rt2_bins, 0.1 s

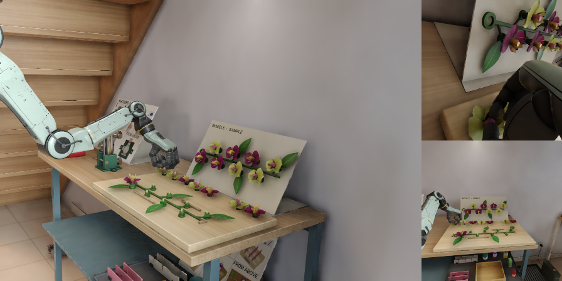R 670 242 46, 0 0 -100, 86 -51 0, 0, tips 22 40 129, 25 67 131, 8 52 89, -13 48 79. Camera 424 -1309 481, 26 95 -19, 96 -26 5

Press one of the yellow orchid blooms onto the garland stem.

0 128 128 128 128 128 128 255 128 129 127 128 127 128 128 128 127 128 128 127
